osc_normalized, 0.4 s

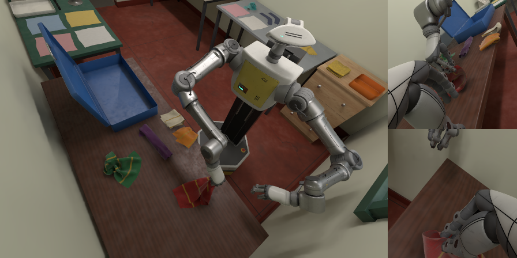R 605 186 876, -2 -10 -99, 25 96 -10, 0, tips 17 40 135, 27 54 136, 8 54 136, -11 47 61. L 502 397 910, 12 -26 -96, -44 85 -29, 44, tips 14 -21 134, 26 -81 136, 7 -81 136, -11 -43 72. Base. Camera 957 205 1776, -46 -29 -84, -69 71 14

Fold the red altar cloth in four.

[-0.093, -0.144, 0.066, 0.159, -0.047, -0.111, 1.00, 0.000, 0.000, 0.000, 0.000, 0.000, 0.000, 0.000, 0.000, 0.000, 0.000, 0.000, 0.000, 0.000, 0.000, 0.000, 0.000, 0.000, 0.000, 0.15, 0.000, 0.000, 0.000, 0.000, 0.000, 0.000, 0.000, 0.000, 0.000, 0.000, 0.000, 0.000, 0.000, 0.000, 0.000]
